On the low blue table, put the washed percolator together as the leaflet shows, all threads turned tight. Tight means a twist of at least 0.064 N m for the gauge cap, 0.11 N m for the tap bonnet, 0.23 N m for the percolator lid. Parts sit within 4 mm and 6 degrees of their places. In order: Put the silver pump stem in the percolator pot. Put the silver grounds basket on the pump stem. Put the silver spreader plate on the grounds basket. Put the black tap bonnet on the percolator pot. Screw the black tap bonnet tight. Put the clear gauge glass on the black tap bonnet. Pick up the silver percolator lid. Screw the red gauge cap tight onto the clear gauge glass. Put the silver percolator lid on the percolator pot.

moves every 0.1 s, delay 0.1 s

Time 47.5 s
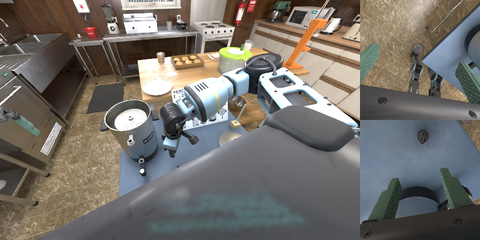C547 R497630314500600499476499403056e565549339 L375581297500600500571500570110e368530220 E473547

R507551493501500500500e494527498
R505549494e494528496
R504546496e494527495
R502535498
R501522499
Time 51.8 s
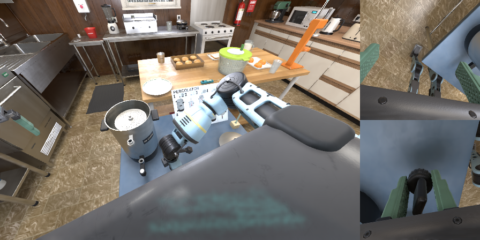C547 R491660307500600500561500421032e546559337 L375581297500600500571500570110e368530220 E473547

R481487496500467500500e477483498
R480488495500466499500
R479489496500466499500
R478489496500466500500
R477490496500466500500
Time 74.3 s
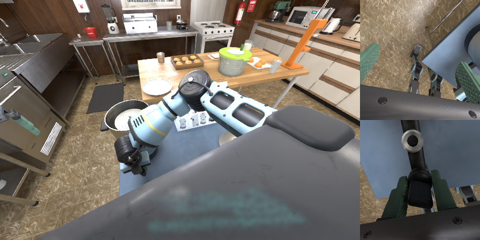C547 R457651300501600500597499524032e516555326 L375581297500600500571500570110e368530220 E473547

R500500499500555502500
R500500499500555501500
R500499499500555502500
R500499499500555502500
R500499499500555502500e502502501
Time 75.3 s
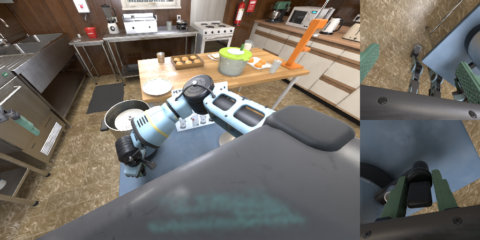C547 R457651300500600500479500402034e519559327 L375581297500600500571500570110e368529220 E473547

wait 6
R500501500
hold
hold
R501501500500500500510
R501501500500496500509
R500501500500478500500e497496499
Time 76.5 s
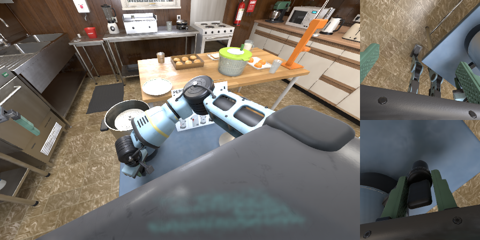C547 R457651300500600500468500405036e519560328 L375581297500600500571500570110e368530220 E473547

R500500500500459499500
R499499500500450499500
R499500500500448499500
R500500500500448500500
R500500500500451500485
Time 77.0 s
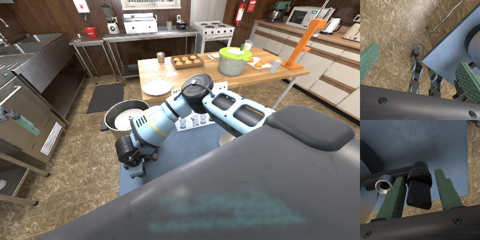C547 R457652300500600500538500407042e518558327 L375581297500600500571500570110e368530220 E473547

R500500500500470500500
R500500500500493500500
R500500500500520500500e499498500
R500500500500542500500
R500500500500552501500
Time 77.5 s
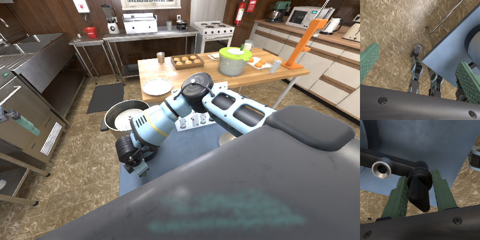C547 R457652300500600500560500420034e517557327 L375581297500600500571500570110e368530220 E473547

R501500500500550501500
R501500500500531500492
hold
R500500500500503500504
hold
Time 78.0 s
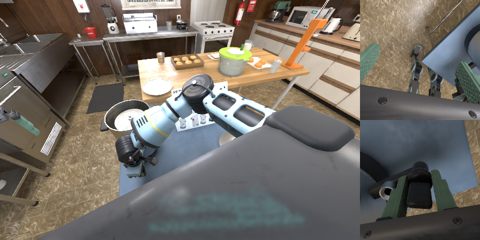C547 R457651300500600500508500400032e518558327 L375581297500600500571500570110e368529220 E473547

hold
hold
hold
R499500500500500500518
R499500500500497500500
R500500500500478500500
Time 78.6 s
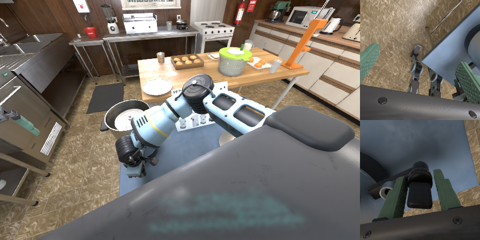C547 R457651300500600500508500400046e518558327 L375581297500600500571500570110e368530220 E473547

R500500500500458500500
R500500500500449499500e496494499
R500500500501447499500
R500500500500446499500
R500500500500447499500
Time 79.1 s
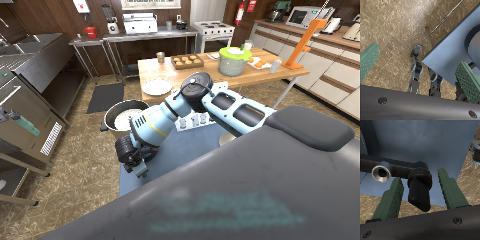C547 R457651299500600500572500430050e517556327 L375581297500600500571500570110e368530220 E473547

R500500500500447500500
R500500500500450500500
R501500500500469499500
R500500500500489499500
hold
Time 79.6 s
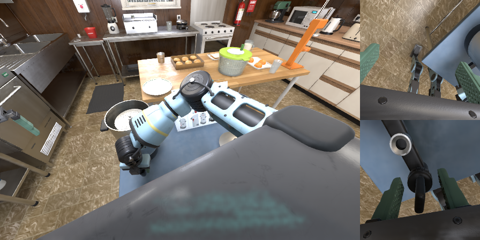C547 R457651299500600500600500509050e517555327 L375581297500600500571500570110e368529220 E473547

R500500500
R500500498
R500498492
R499495485e493494496
R498493477
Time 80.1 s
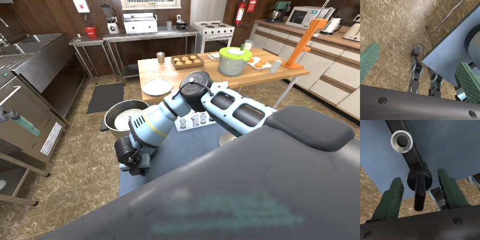C547 R457651298501600500599499511050e516555326 L375581297500600500571500570110e368530220 E473547

R498491472
R502488475
R509485483500500500497
R522479494
R533473504
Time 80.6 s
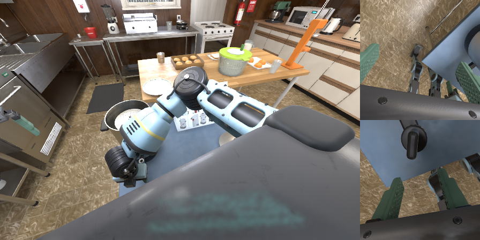C547 R458645286501600500599499511047e512551324 L375581297500600500571500570110e368530220 E473547

R540472513
R543475519500500500497
R543479524e547476516
R543482526e549478513
R543485529500501499500e553482511
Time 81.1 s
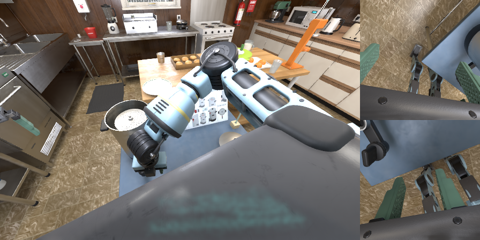C547 R479632294500600500599500511044e532538334 L375581297500600500571500570110e368530220 E473547

R543488530500502499497e555487508
R542489532500505500500e557488504
R542491533500508500500e558491499
R542493533500510499500e561502496
R542493534500511499500e563511492
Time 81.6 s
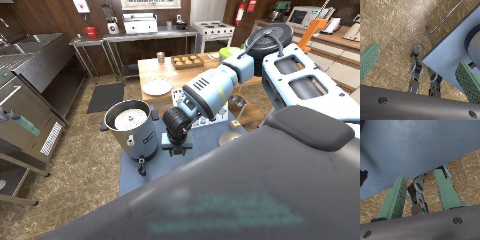C547 R504624312499600500600501502041e570531336 L375581297500600500571500570110e368529220 E473547

R542496534500512499500e563519489
R542496535500513500500
R541496535500514500500
R541496534500514500500e546512478
R541497534500515499500
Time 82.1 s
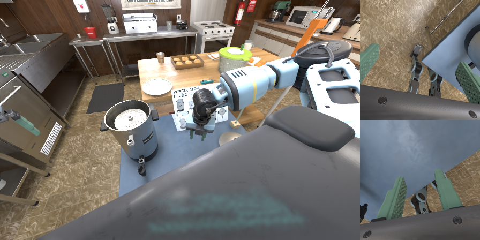C547 R524622329499600499598501481041e596537330 L375581297500600500571500570110e368529220 E473547

R542498535501515499500
R541498535501515500500
R541498534500515500500
R541498534500515500500
R541499534500516500500
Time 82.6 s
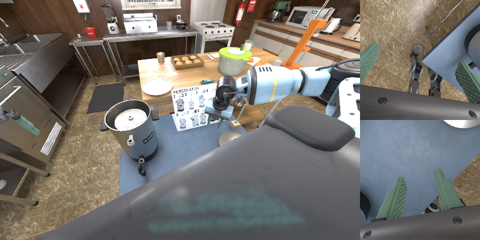C547 R549620350499600500587500452041e616543316 L375581297500600500571500570110e368530220 E473547

R542500533500516499500
R542499532501515499500
R542499532501514500500
R543499532500514500500e503498497
R543500532500514500500
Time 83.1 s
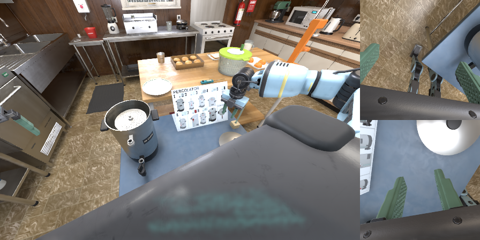C547 R569620366500600500572500431041e620545312 L375581297500600500571500570110e368530220 E473547

R543499532501513500500
R544500530500513500500
R543501529500512500500
R542502529501510499500
R540503527501509499500
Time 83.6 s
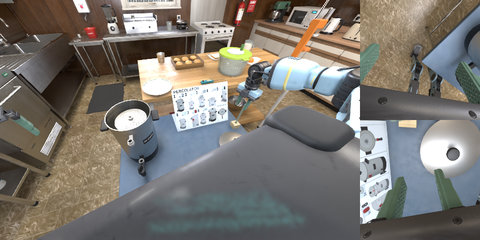C547 R593620383499600500552500415041e619545314 L375581297500600500571500570110e368529220 E473547

R530503520500506500500
R519504512500504500500
R509503505
hold
hold
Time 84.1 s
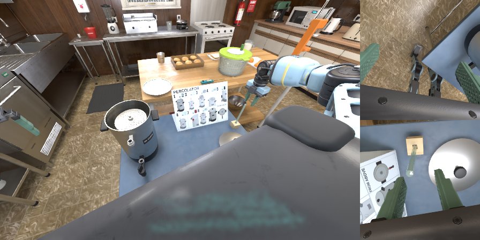C547 R607622393500600500543500410041e614546318 L375581297500600500571500570110e368529220 E473547

hold
hold
R499504503
R498508506
R496513509
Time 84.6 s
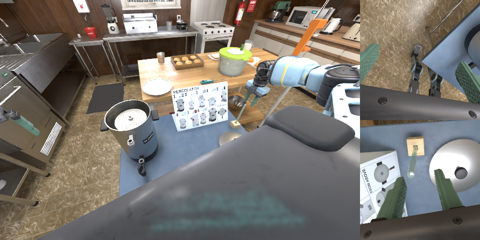C547 R607623393500600500543500410041e613546319 L375581297500600500571500570110e368529220 E473547

R496516510
R497515506500499499500
R499511502e493502505
R500506500
hold
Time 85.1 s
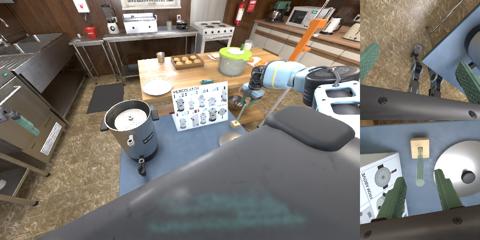C547 R606630397501600500544500410041e607549324 L375581297500600500571500570110e368529220 E473547

hold
R500500500500500500467
hold
hold
hold
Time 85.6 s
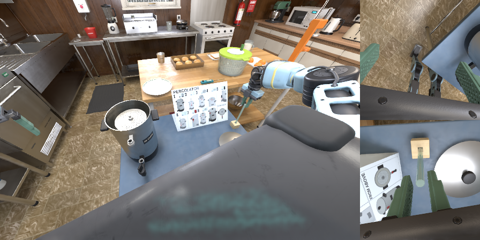C547 R606630397501600500544500410015e607549324 L375581297500600500571500570110e368530220 E473547

hold
hold
R500500500500500500496
R500500500500500500504
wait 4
R500491500
R500482500
R500474500
R499468499
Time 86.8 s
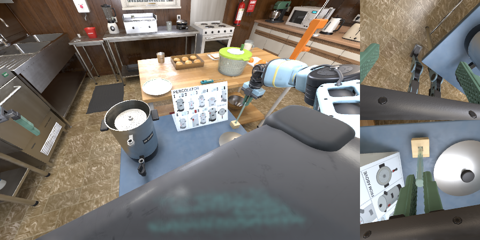C547 R606627397501600500544500410011e608548323 L375581297500600500571500570110e368530220 E473547

R495464496
R487463491
R477462486
R469462481
R464465478
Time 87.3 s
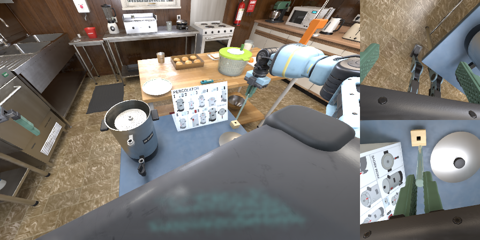C547 R600607393501600500544500410011e614541318 L375581297500600500571500570110e368530220 E473547

R462467477e507490492
R460469477499501501500
R459470476
R459472476
R458472476
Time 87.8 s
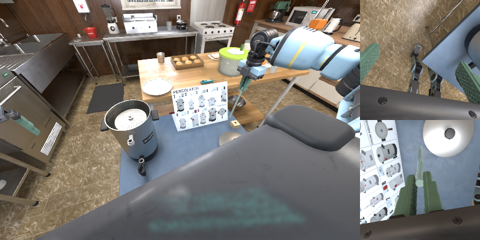C547 R579589381501600500543500410011e618537314 L375581297500600500571500570110e368530220 E473547

R457473475
R457474475e491485505
R457475476e487481507
R457475476
R456475476
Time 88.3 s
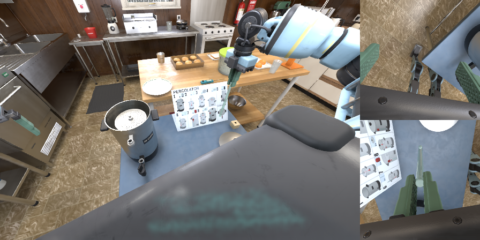C547 R554573366501600500543500410011e611528317 L375581297500600500571500570110e368529220 E473547

R455477476
R454477476
R455478476500500501500e474476508
R455479476
R454479475
